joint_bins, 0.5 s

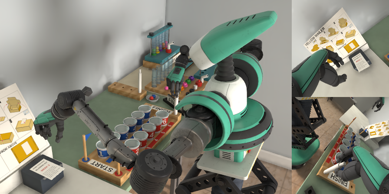R joints 31 93 -31 111 127 -72 -79, 368 -321 166, -2 2 -100, -1 100 2, 15, tips 16 32 124, 24 63 125, 6 62 125, -10 41 61, -22 40 55. L joints 91 92 -67 108 83 -68 19, 491 435 311, 5 0 -100, -100 -1 -5, 28, tips 15 -25 124, 24 -68 125, 6 -69 125, -10 -40 66, -21 -39 59. Torso joints 239. Base. Camera -240 1103 998, 42 -76 -49, -87 -50 2

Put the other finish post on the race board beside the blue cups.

128 128 128 128 128 128 128 88 127 120 128 128 134 128 128 135 128 128 127 130 128 127 131 128 128 128 128 128 128 128 75 128 128 128 128 128 128 128 128 128 128 128 128 128 128 128 128 128 128 128
